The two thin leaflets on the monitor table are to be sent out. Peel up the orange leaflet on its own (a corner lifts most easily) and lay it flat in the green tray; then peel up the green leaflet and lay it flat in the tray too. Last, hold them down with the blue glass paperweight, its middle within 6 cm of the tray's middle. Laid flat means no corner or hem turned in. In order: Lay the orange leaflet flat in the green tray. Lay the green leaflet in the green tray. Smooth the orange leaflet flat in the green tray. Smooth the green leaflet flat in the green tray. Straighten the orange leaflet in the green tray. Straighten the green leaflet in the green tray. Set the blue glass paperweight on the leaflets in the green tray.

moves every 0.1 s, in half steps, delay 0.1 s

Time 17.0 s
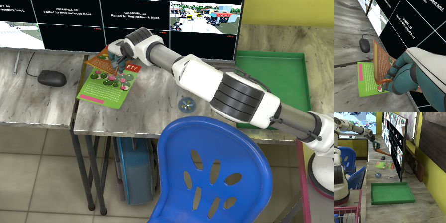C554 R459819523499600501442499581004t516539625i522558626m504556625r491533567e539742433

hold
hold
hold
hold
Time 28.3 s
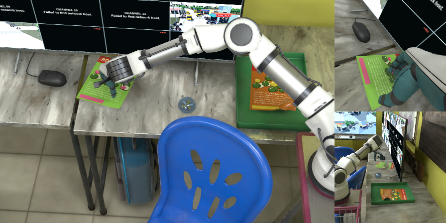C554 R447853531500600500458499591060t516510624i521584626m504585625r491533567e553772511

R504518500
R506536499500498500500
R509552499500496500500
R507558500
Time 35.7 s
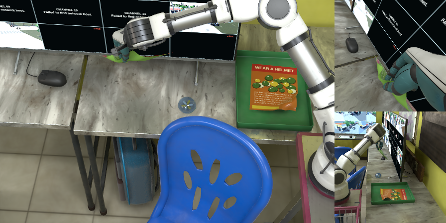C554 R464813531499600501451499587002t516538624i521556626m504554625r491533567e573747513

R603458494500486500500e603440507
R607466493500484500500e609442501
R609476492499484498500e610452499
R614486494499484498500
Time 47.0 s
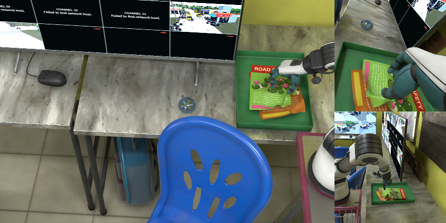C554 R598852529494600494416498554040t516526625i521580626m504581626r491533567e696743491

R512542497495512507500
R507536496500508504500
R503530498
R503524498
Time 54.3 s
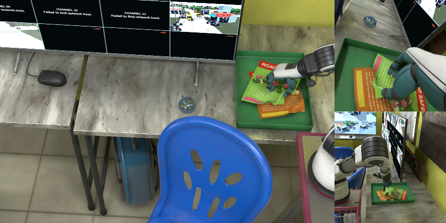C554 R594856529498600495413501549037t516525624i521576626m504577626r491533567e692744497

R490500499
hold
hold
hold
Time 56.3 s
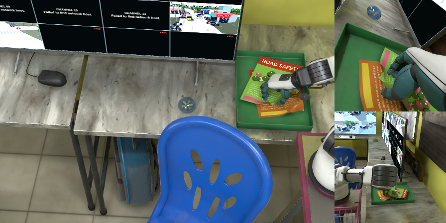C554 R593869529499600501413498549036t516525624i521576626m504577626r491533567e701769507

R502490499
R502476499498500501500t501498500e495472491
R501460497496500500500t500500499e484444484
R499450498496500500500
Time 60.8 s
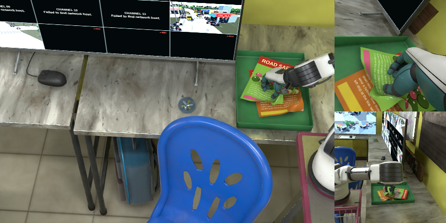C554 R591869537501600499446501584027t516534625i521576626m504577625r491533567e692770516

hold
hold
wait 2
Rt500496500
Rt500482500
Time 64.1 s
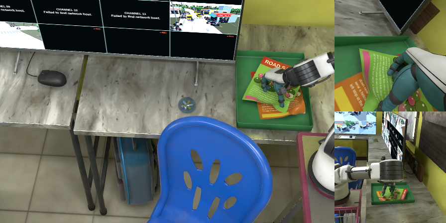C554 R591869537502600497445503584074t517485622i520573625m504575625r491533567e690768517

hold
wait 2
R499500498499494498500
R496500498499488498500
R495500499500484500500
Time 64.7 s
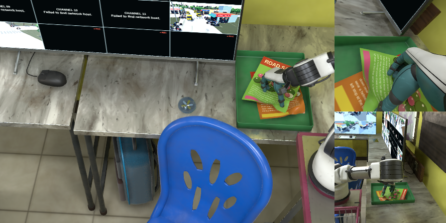C554 R590869537502600497443503582074t517485622i520574625m504576625r491533567e690768517

R495500499498484501500
R493500500498484501500
R493500500500486500500
R497500499500490500500
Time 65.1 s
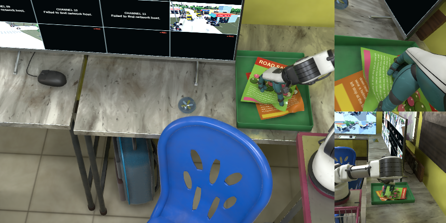C554 R589869537502600498434503575075t517485622i520574625m504576625r491533567e689765516

R499500498
hold
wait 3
R501486497e500488496
R502468496e498468485
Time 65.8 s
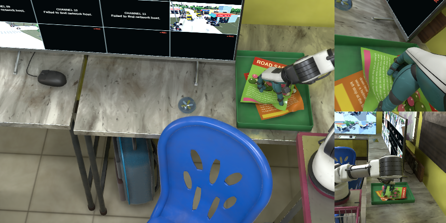C554 R588869537502600498432503573075t517485622i520574625m504576625r491533567e689765516

R504444495e495438468
R508426493499500503500e492414449
R510416490497500502500e487398434
R514420488e480394426
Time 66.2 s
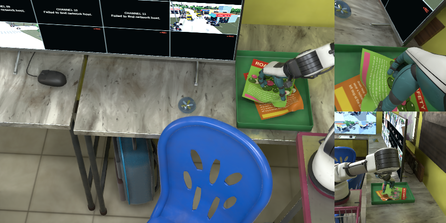C554 R589859536502600498432503573076t517485622i521576626m504577626r491533567e688753510

R513440490497500502500e479416436
R509458492497500502500e482440453
R507478496
R503490498
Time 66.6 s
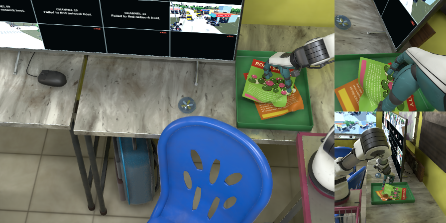C554 R591847534501600495432504573076t517485622i521576626m504577626r491533567e684735496

hold
hold
Rt500512503
Rt498521503
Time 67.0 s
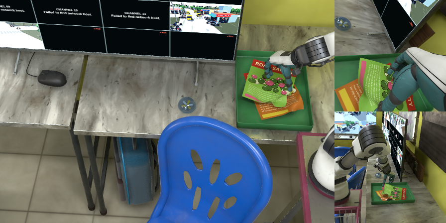C554 R591846534501600495432504573076t517486622i521576626m504577626r491533567e684734495

Rt498534504
Rt499532501
Rt501527499
hold
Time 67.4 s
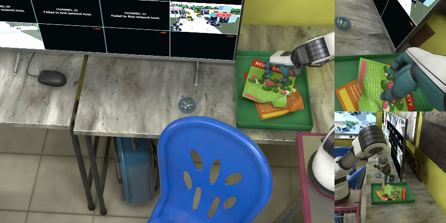C554 R591846534501600495432504573039t515522626i521576626m504577626r491533567e684734495

hold
Rt500503499
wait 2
R501502497499514498500
R500508496496530498500
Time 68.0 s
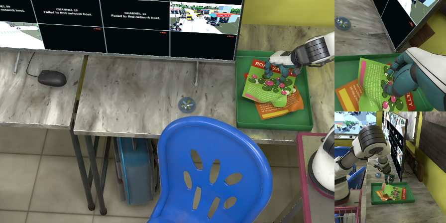C554 R591846534501600495432504573027t516534624i521576626m504577626r491533567e684734495

R498512497496536498500e495526535
R499510498494536497500e485518534
R499510498494536494500e473510534
R498510497494536494500e467506535
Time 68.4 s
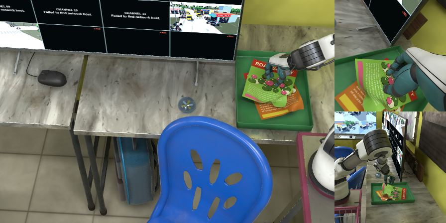C554 R591848534501600491451509587027t516534624i521576626m504577626r491533567e682738501

R498512497497536495500e463506535
R498512497499536494500e458504536
R498510497500536493500e455506538
R498508497503534494500
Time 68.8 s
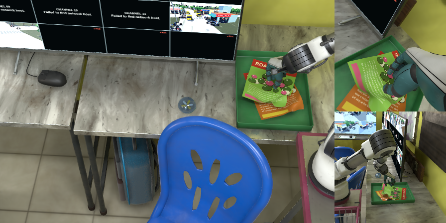C554 R590852534502599487476513596027t516534624i521576626m504577626r491533567e675739509

R500510496504534495500
R500512496507536496500
R498512497507536496500
R498510497508534498500
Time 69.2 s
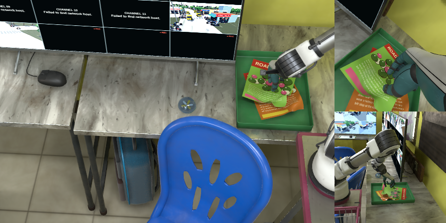C554 R590854533502599490503510599027t516534624i521576626m504577626r491533567e666741516

R500510496509536499500e458522536
R500512493510534501500
R500522496508522502500
R501530497
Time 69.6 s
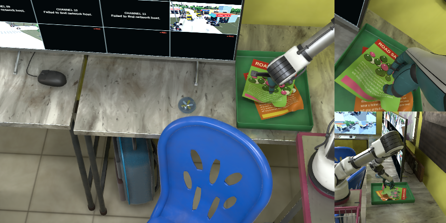C554 R589857533500600495528504596027t516534624i521576626m504577626r491533567e657745523

R502534499
R501532497
R501528497501500502500
R501524497
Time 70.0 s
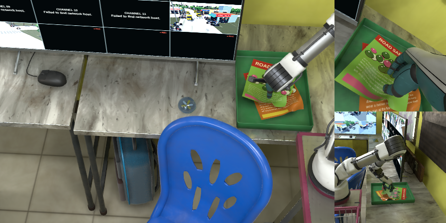C554 R589865533500600497531503595027t516534624i521576626m504577626r491533567e653753529

R502518499
R502512499
R503506498
hold
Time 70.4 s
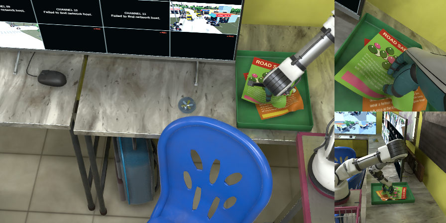C554 R589869533499600497531503595027t516534624i521576625m504576625r491533567e653756531

R502502496500500500500
hold
hold
hold
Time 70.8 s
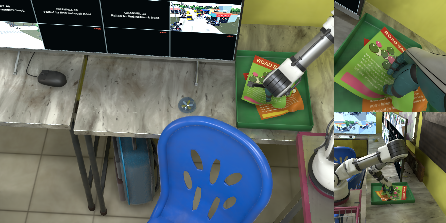C554 R589869533499600498531502595027t516534624i521575625m504576625r491533567e652756531

Rt500492500
Rt501480500
Rt501467501
hold
R501500497t501478500
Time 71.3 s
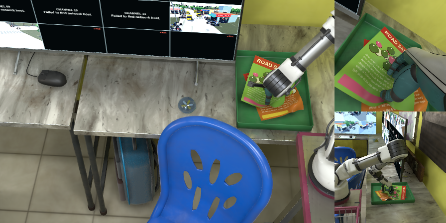C554 R589869533499600498531502595043t517516626i521573625m504575625r491533567e652756531

Rt500482498
hold
hold
hold
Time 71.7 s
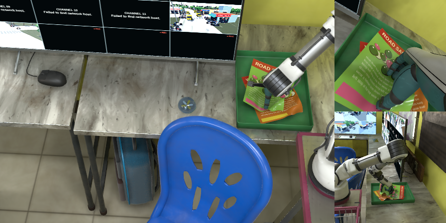C554 R589869533499600498531502595060t517499625i521573625m504575625r491533567e652756531

hold
hold
R503500505
R504500511
R506500518
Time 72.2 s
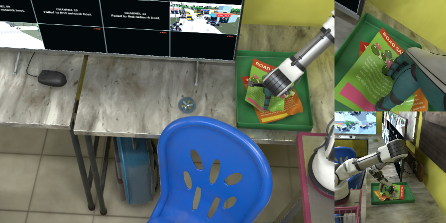C554 R589869533499600498531502595061t517498625i520573625m504574625r491533567e653756531

R506500518
R504500519
R505500516e510508501
R503500510
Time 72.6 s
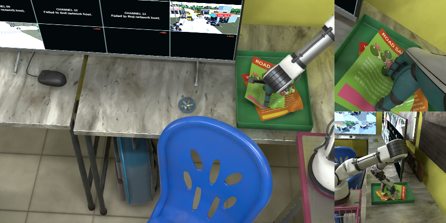C554 R590869537499600498531502595062t517497625i520573625m504574625r491533567e654755530

R502498503t500497500i501505501
R502488499
R502476499i500504500
R502456499
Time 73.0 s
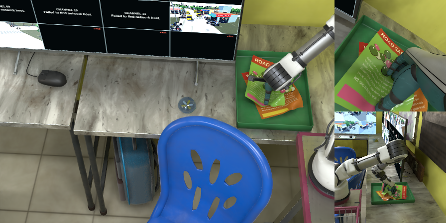C554 R590869539499600498531503595066t517495625i521576626m504576625r491533567e655755530

R502440496500498500500
R504430484496486498500e519434450
R508426470492474493500i500499500e529428435
R509424464486468492500e537424421
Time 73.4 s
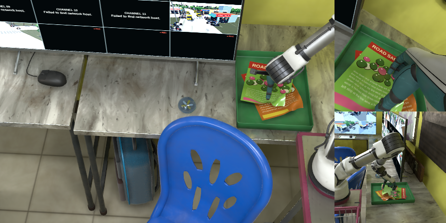C554 R590858538500600497527503596068t517494625i521577625m504577626r491533567e658744522

R509428467484468493500e538432418
R506452478489478497500e527458443
hold
R502496499498500501500
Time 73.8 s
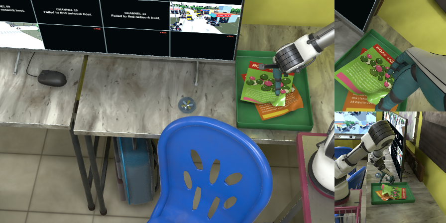C554 R592845531506599489508511599068t517494625i521576625m504577626r491533567e664731507

hold
hold
R502496499498494501500
R502494499496488500500
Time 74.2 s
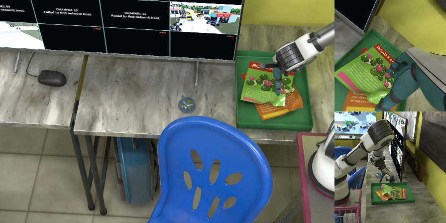C554 R592845531506599488507512599068t517494625i521576625m504577626r491533567e665731507

R502490499497480502500
R500486500498474504500
R498486501500468507500
R498484501501464509500e552516479
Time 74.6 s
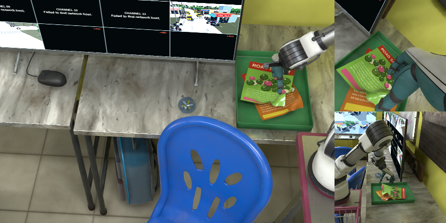C554 R592843531507599486494514599068t517494625i521576625m504577626r491533567e669731504

R498484501501462509500
R498484501501462509500
R501486502501466509500
R501488502501470506500
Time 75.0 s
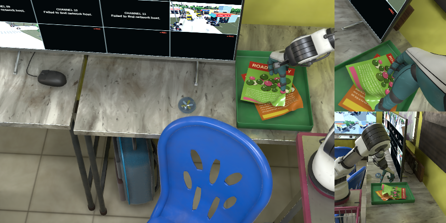C554 R591841532505599488467513593068t517494625i521576625m504577626r491533567e679733499

R500490500500478504500e526514489
R500492500500486504500
R502494499499494503500
hold
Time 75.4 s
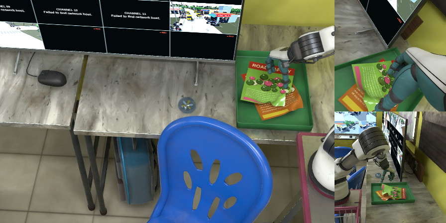C554 R590839533503599489451511586068t517494625i521576625m504577626r491533567e685736496

hold
hold
Rt499511500
Rt498521501
Rt499532501
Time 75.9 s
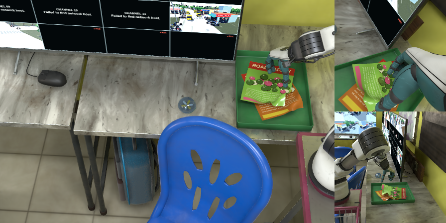C554 R590839533503599489450511586061t516500625i521576625m504577626r491533567e685736496

Rt501528499
Rt501520499
hold
hold
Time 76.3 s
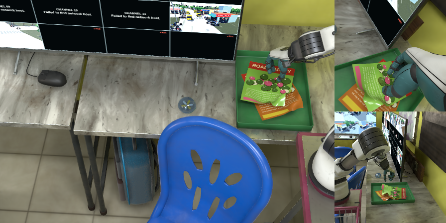C554 R590839533503599489451511586029t516532625i521576625m504577626r491533567e685736496

hold
hold
R504528502504494500500
R504562507510488501500e517564553
R503584510508490502500e524596569
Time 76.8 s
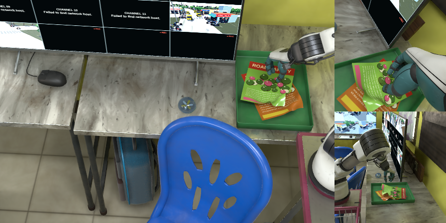C554 R591843533503600491448510585027t516534625i521576625m504577626r491533567e685737497

R503584510505496501500e521604569
R503572505
R503554501
R503540498503500501500
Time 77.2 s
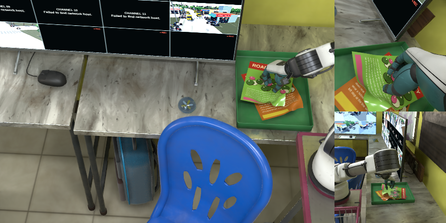C554 R591860535503600494445507583027t516534625i521576625m504577626r491533567e689756511

R503534498
R501528497503500501500
R501522497e505538516
R501516497
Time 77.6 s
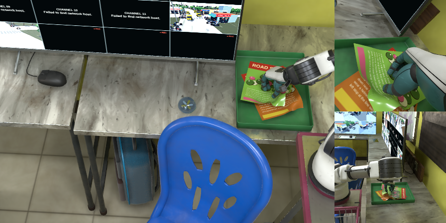C554 R591867535502600496445505584027t516534625i521576625m504577626r491533567e690766515

R503510498503502501500
hold
R502502499500500500500
R502502499
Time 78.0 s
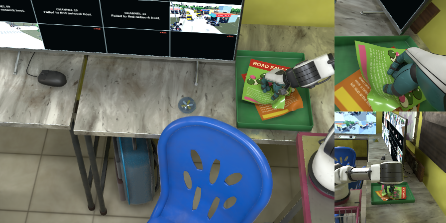C554 R591869535502600497446504584027t516534625i521576625m504576625r491533567e691770517

Ri500501500
Ri501502500
Ri501503501
Ri500502501
hold
Rt500498499
Rt501485500i501503500
Rt501483500i501504500
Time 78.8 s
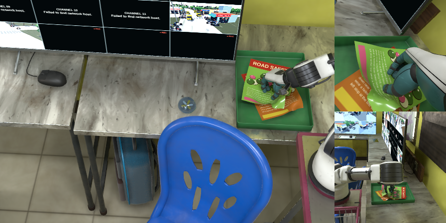C554 R591869535502600497445503584028t516533624i521576626m504576625r491533567e691770516

Rt500483500
Ri500502500
Ri500501500
hold
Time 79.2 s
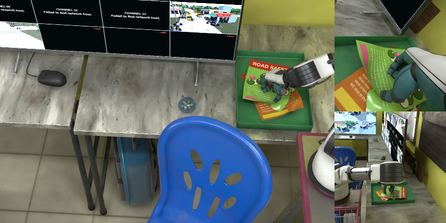C554 R591869536502600497446504584041t517519624i521575625m504575625r491533567e691770517

hold
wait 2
Rt500488500
Rt501485502
Rt502483501
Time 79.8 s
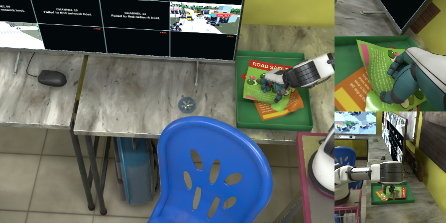C554 R591869536502600497446504584045t517515624i521575625m504575625r491533567e691770517

Rt501482500
Rt500481498
Rt499484497
Rt499489497
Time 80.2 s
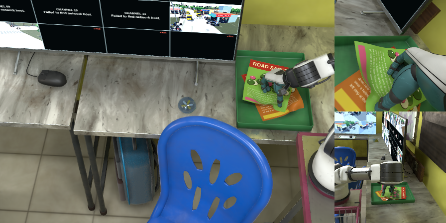C554 R591869535502600497445504584067t518493625i521575625m504575625r491533567e691770517

hold
hold
hold
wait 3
R504500502500500500500e497496499
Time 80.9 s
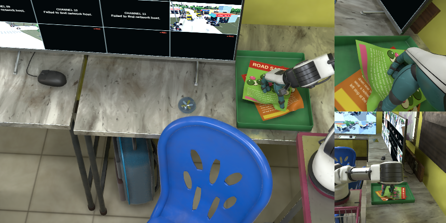C554 R591869535502600497445504584075t517485622i521575625m504575625r491533567e691770517

R505502509503500501500e496490498
R507502512504500502500e496488498
R507502512504500502500i500502501e498488497
R506502510i500504501
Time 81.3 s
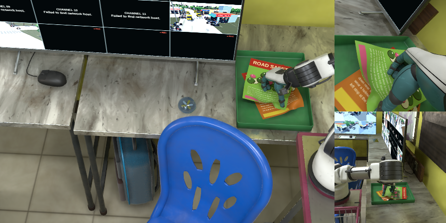C554 R591869537501600499445501584075t517485622i521575625m504575625r491533567e691768516

R504502507501502502500
R505502504i500506501
R504500500i501506501
R502492499500500500500i501506501
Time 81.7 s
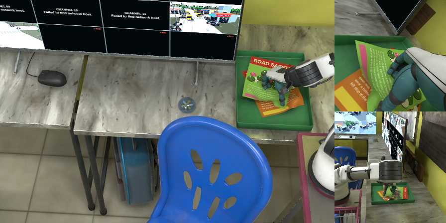C554 R592869539499600501446499584076t517485622i521576626m504576625r491533567e691768516

R502480499i501504500
R502464499i500498499
R502448499i499496499
R501432497e487422461
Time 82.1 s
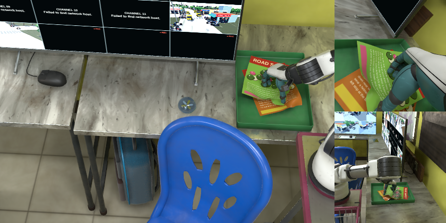C554 R592865539499600501446499584078t517485622i522579626m504577626r491533567e691764514

R501420495497500499500i500498500e484408449
R503412485493500500500i500499500e472386431
R502412476490500499500e460376419
R500442479492500498500e468418445
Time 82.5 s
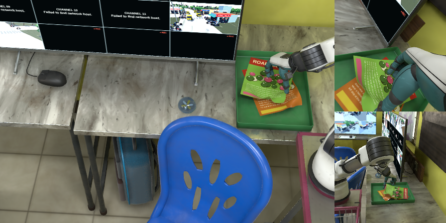C554 R592848537500600498446502584077t517485622i521577625m504577626r491533567e687744503

R499476491e485470478
Re499498498
hold
R499498498t498512502i500518500m500518500r499503520
